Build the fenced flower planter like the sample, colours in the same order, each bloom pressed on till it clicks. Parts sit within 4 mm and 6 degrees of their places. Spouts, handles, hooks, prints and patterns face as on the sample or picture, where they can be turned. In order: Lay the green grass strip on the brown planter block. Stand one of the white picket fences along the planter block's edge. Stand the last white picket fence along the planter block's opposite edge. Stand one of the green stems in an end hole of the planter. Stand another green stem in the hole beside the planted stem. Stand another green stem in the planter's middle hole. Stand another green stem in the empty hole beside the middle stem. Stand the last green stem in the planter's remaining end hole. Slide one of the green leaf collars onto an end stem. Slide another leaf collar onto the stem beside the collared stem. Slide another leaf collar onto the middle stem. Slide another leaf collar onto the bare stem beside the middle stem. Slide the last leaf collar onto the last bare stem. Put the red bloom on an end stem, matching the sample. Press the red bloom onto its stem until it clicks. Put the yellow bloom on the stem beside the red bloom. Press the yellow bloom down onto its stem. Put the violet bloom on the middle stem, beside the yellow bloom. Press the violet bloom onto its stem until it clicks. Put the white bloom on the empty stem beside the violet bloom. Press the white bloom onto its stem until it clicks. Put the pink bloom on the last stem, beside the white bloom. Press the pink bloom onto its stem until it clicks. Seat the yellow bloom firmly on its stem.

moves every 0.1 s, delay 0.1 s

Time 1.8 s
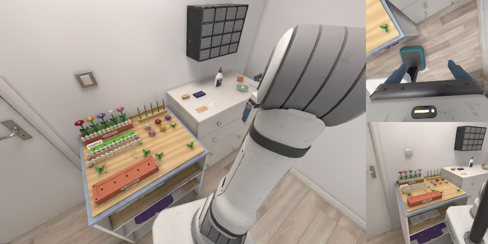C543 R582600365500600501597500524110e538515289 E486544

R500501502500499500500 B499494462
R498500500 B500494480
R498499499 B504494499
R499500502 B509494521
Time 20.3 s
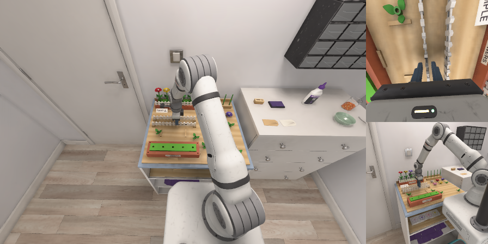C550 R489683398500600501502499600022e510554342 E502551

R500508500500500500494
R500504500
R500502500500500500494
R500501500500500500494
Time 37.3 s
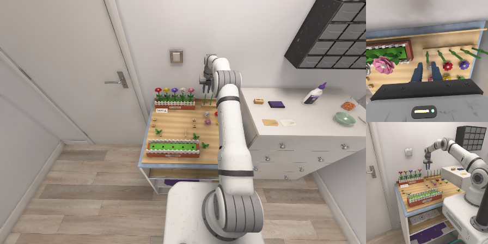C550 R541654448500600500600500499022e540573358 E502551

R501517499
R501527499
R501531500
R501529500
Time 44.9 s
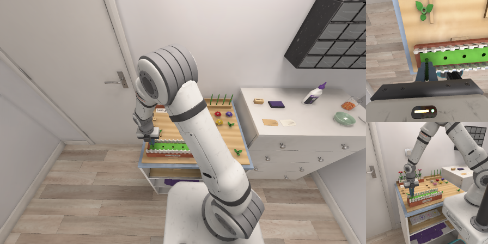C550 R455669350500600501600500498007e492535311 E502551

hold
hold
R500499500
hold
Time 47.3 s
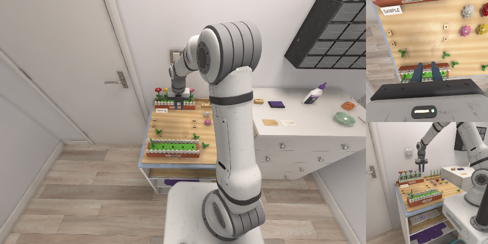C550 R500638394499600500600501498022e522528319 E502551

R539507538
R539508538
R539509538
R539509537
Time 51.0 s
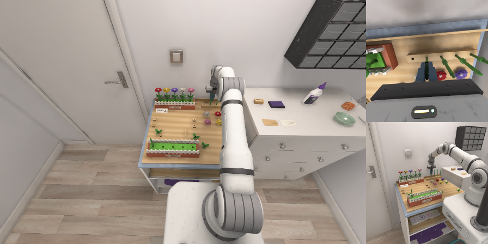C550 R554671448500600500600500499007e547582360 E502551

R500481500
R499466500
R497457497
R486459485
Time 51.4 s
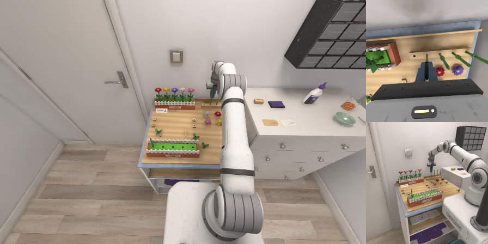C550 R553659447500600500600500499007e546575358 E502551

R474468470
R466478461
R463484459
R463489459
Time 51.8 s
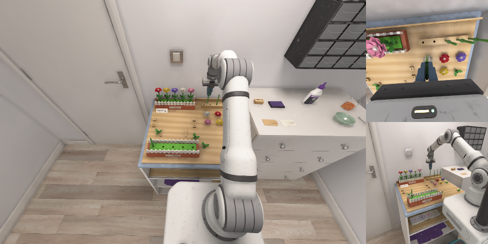C550 R539648431500600501600500499007e540554347 E502551

R462490458
R462491457
R462492458
R463494458
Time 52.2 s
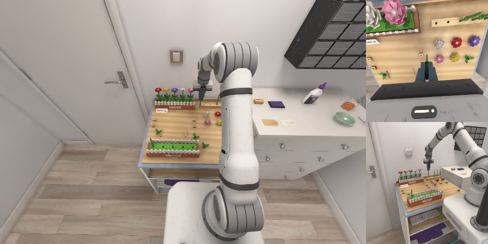C550 R525645415500600501600500499007e532540335 E502551

R463494458
R462495458
R462496458
R462497458
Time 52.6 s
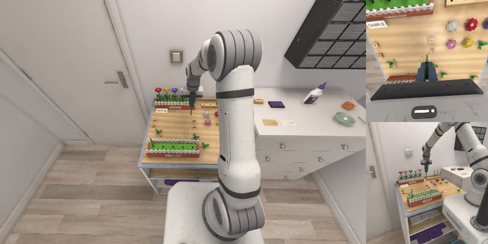C550 R507643395500600500600500499007e525531323 E502551

R462497458500500500500
R462498457
R462499457
R462501458
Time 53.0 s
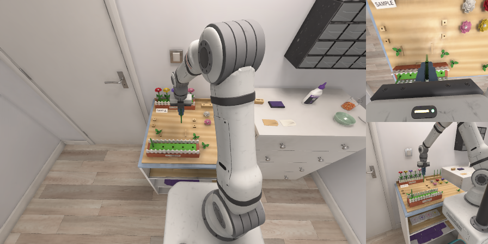C550 R493642379500600501600500499007e519525312 E502551

R462502458
R463505458
R464509459
R467516464
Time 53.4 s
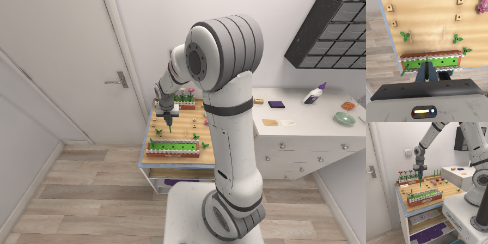C550 R477645361500600501600500499007e513523304 E502551

R473521470
R484523482
R494519494
R500511500
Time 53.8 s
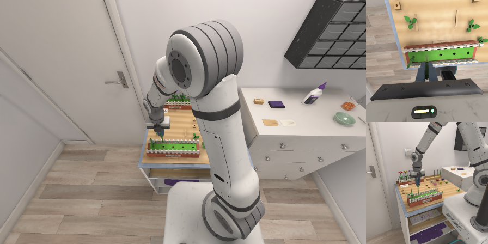C550 R470654353500600500600500499007e507525305 E502551

hold
hold
hold
R500500500
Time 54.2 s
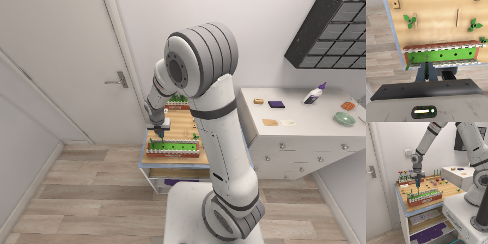C550 R470654353500600500600500499007e507525305 E502551

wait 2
R500503495
R500507490
R500512491
R500515495
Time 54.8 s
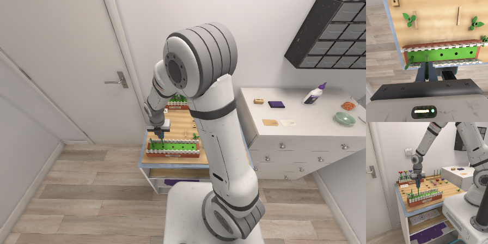C550 R470656350500600500600500499007e506526306 E502551

R500514499
R500512500
R500510499
R500509500
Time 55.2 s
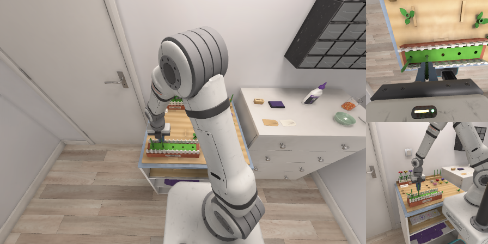C550 R470662350500600500600500499007e503528308 E502551

R500507500
hold
hold
hold
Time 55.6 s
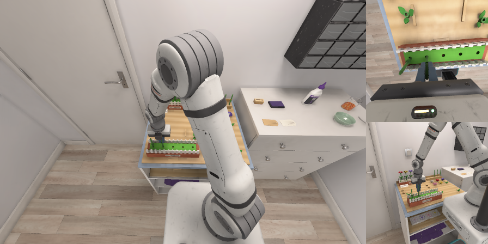C550 R470664350500600500600500499007e503529309 E502551

R500507500
R500513500
R500517500
R500517500
R500516500
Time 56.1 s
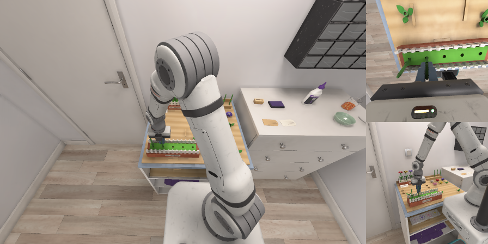C550 R470668350500600500600500499007e500531312 E502551

R500515500
R500514500
R500513500
hold
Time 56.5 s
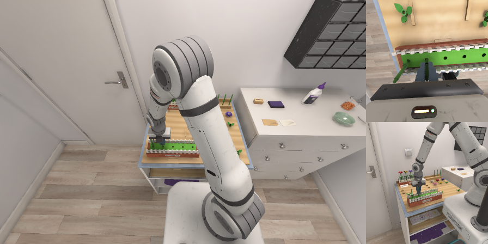C550 R470670350500600501600500499008e499532313 E502551

hold
R500505499
R500500499499500500515
R500499499
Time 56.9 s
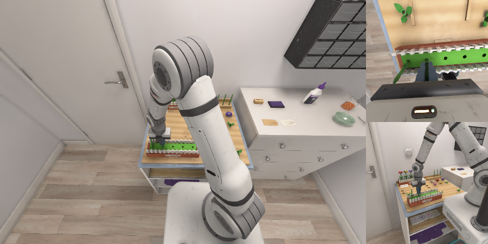C550 R470670350500600501600500499007e500532312 E502551

hold
hold
hold
hold
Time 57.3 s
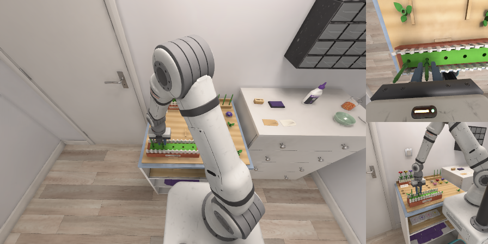C550 R470670350500600500600500499022e500532312 E502551

hold
hold
R500492501
R500482501
R500468500
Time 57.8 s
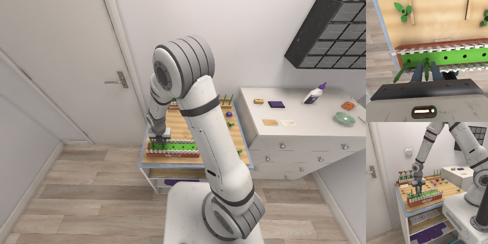C550 R470668350500600500600500499022e502530310 E502551

R500458500
R501451501
R505449505
R515455515
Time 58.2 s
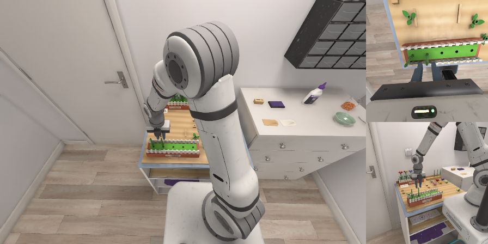C550 R470650350500600500600500499022e511522300 E502551

R525465525
R533478533
R537488537
R538495538
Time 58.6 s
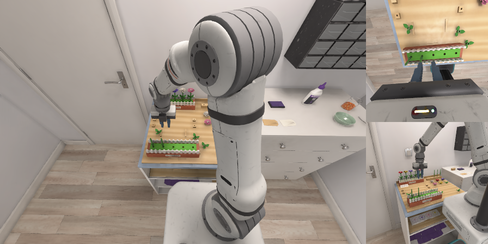C550 R481636361500600500600500499022e519520300 E502551

R538498539
R539501539
R539502539
R539504538
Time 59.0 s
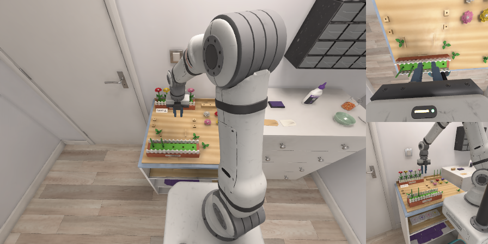C550 R499636380500600500600500499022e524523309 E502551

R539505538
R538506539
R538506539
R538507538
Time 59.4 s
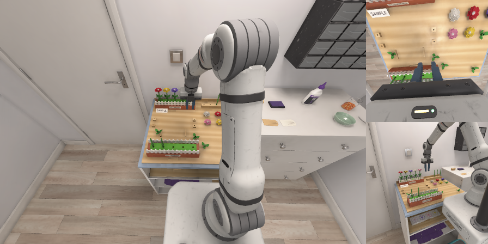C550 R514638394500600500600500499022e529528320 E502551

R538508538
R538509538
R538510538
R538510538
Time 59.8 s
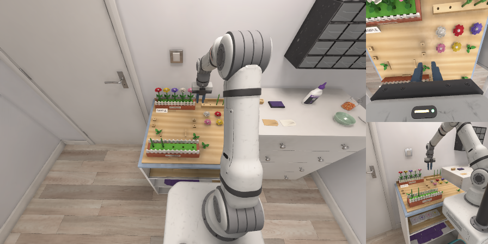C550 R532642412500600499600500499022e535537332 E502551

R538510538
R538511538
R538512537
R538512537
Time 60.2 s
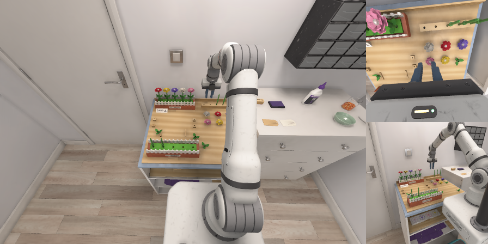C550 R546646427500600499600500499022e543550344 E502551

R537512537
R535513535
R531513531
R523510523
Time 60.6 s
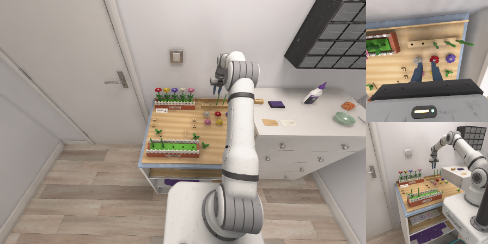C550 R561651442500600499600500499022e551569355 E502551

R514507515
R507503507
hold
hold
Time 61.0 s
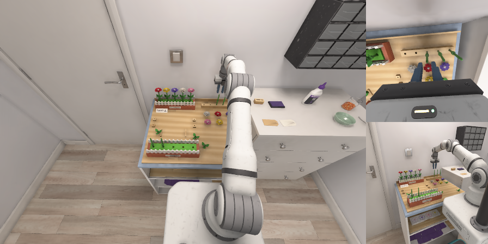C550 R566654447500600500600500499022e553577358 E502551

hold
hold
hold
hold
R500508500
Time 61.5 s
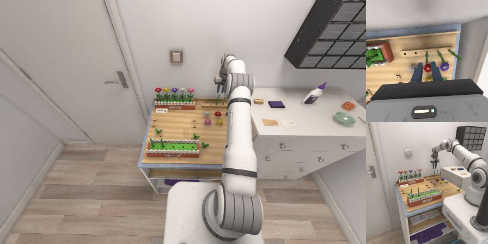C550 R566654448500600500600500499022e553576358 E502551

R500518500
R500528499
R499531499501501500500
R499528499
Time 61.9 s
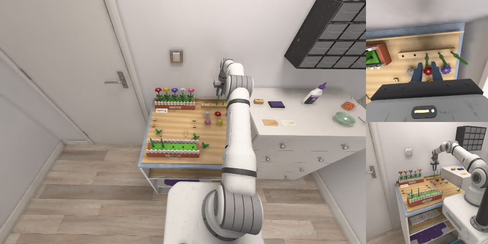C550 R566665447500600500600500498022e553580359 E502551

R500521500
R500513500
R500508500500500500478
R500503500
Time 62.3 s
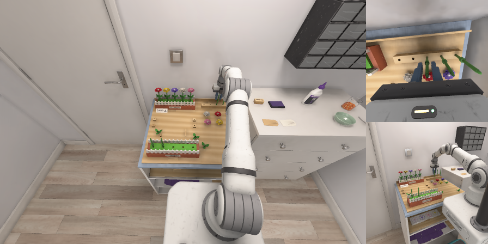C550 R566670447500600501600500498022e553583360 E502551

R500502500
hold
hold
hold
